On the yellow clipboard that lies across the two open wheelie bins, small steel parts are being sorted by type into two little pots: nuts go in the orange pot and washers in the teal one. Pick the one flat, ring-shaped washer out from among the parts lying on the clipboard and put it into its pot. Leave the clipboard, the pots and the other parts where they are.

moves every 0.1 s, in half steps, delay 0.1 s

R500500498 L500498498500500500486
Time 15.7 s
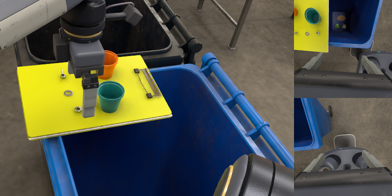C543 R530612276500600500536500407110e501571206 L486618370500600500536500407110e437574311

L497504507
L493514524500500500472
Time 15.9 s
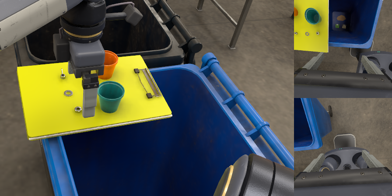C543 R530612276500600500536500407110e501571206 L486618370500600500536500407109e437574312

L487528547
R497498496 L481542569500500500479
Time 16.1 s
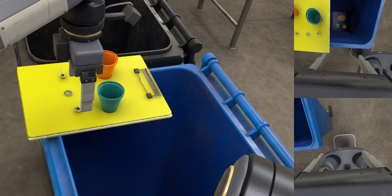C543 R530612276500600500536500407110e501571206 L486620373500600499536500407082e437574313

L478552584
L479556588502500500486
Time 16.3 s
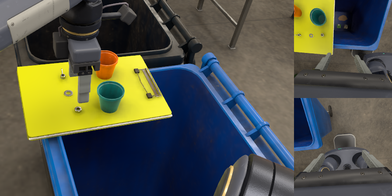C543 R530612276500600500536500407110e501571206 L484625382500600499536499407068e440574316

L477560590
L477564590502500500486
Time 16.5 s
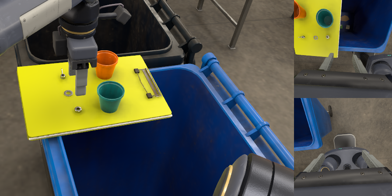C543 R530612276500600500536500407110e501571206 L482631391500600499536499407054e443575321

L477564588
L478566584
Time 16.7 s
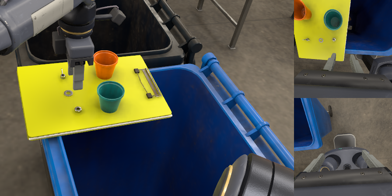C543 R530612276500600500536500407110e501571206 L479639401500600499536499407040e447577328

L479568582
L479574582
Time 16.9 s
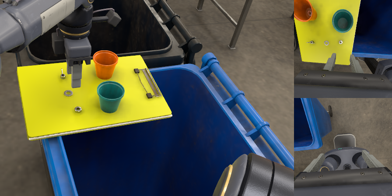C543 R530612276500600500536500407110e501571206 L477646410500600499536499407040e450580335

L482570573
L483568560
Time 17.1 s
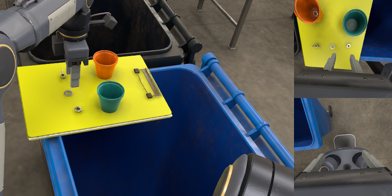C543 R530612276500600500536500407110e501571206 L475654418500600499536499407040e453584342

L490554543
L491542528
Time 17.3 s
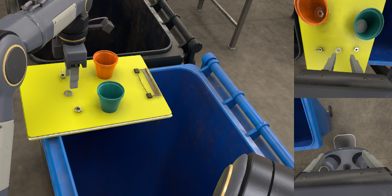C543 R530612276500600500536500407110e501571206 L474661424500600499536499407040e455588348

L496524513
hold
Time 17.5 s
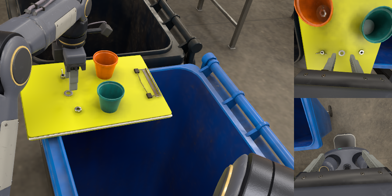C543 R530612276500600500536500407110e501571206 L473665427500600499536499407040e456591352

L500500498
hold
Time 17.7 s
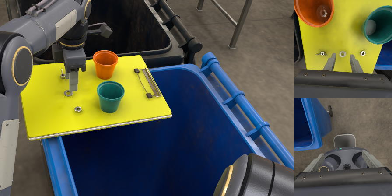C543 R530612276500600500536500407110e501571206 L473665427500600500536500407040e456592352

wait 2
L497496496
L497494495
hold
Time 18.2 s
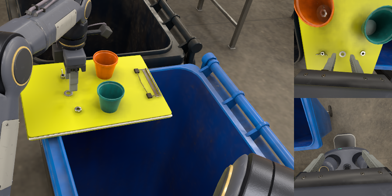C543 R530612276500600500536500407110e501571206 L473665427500600500536500407040e456591352

hold
hold
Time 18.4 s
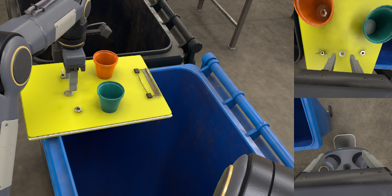C543 R530612276500600500536500407110e501571206 L473665427500600500536500407040e456591352

L495508497
L491518496
L489528496
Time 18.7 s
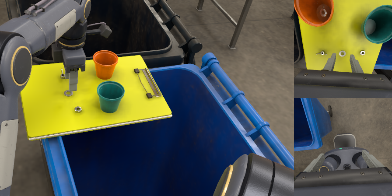C543 R530612276500600500536500407110e501571206 L473665427500600500536500407040e456591352

L493532497
L495530497
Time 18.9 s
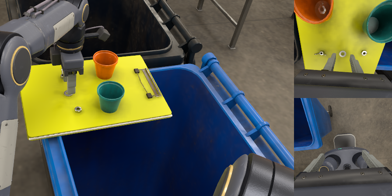C543 R530612276500600500536500407110e501571206 L472668427500600500536500407040e456591352

L497522496
L499512496
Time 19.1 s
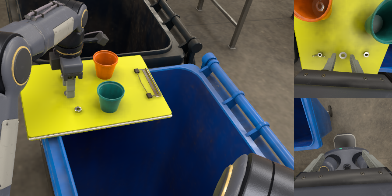C543 R530612276500600500536500407110e501571206 L471672427500600500536500407040e456592353

L499504496
L500500498
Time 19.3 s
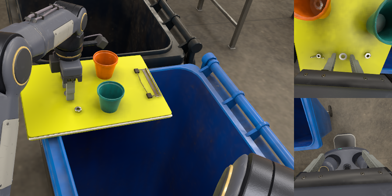C543 R530612276500600500536500407110e501571206 L471674427500600500536500407040e456592353

hold
L500498498500500500460
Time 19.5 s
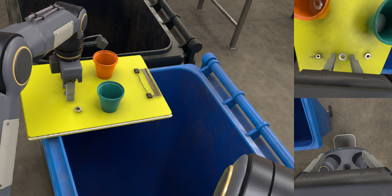C543 R530612276500600500536500407110e501571206 L471674427500600500536500407040e456592353

L499498496
hold
hold
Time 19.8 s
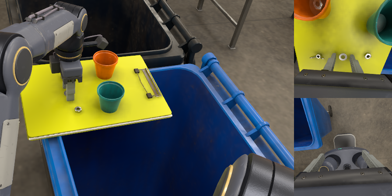C543 R530612276500600500536500407110e501571206 L471674427500600500536500407040e456592353

hold
hold
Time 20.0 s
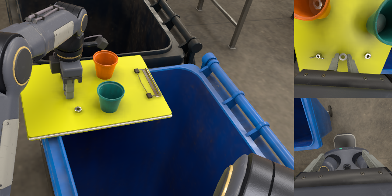C543 R530612276500600500536500407110e501571206 L471674427500600500536500407023e456592353

hold
hold
L500480498
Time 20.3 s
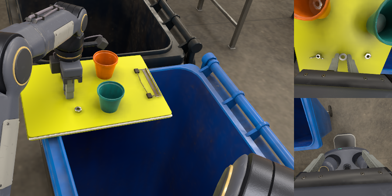C543 R530612276500600500536500407110e501571206 L471674427500600500536500407023e456592353

L503458495
L517432493
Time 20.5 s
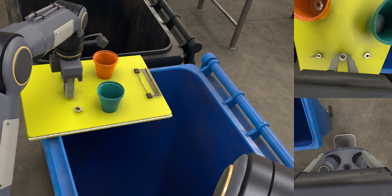C543 R530612276500600500536500407110e501571206 L471672427500600500536500407023e456592353

L534418487
L561422480
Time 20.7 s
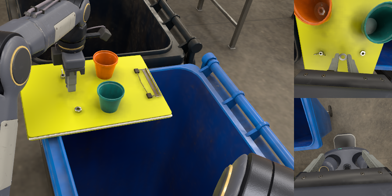C543 R530612276500600500536500407110e501571206 L474664426500600500536500407023e456591352

L582442471
R500500498 L594466469
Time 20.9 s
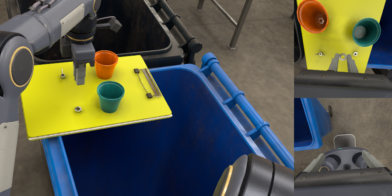C543 R530612276500600500536500407110e501571206 L481657424500600500536500407023e457589350

L590484472
L571498476
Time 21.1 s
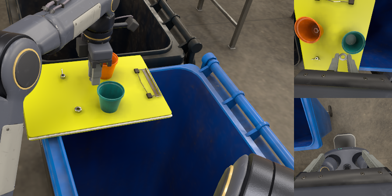C543 R530612276500600500536500407110e501571206 L491654421500600500536500407023e460589349

L549502482
L524502489
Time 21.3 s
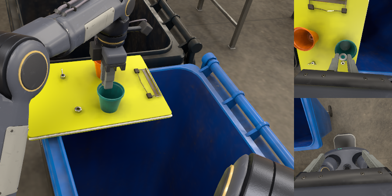C543 R530612276500600500536500407110e501571206 L498654419500600500536500407023e463589349

hold
hold
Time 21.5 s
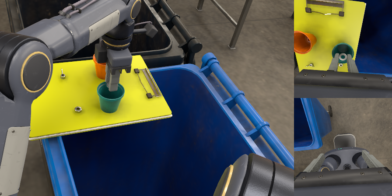C543 R530612276500600500536500407110e501571206 L500655418500600500536500407023e464589349

hold
L500514498
L500532498
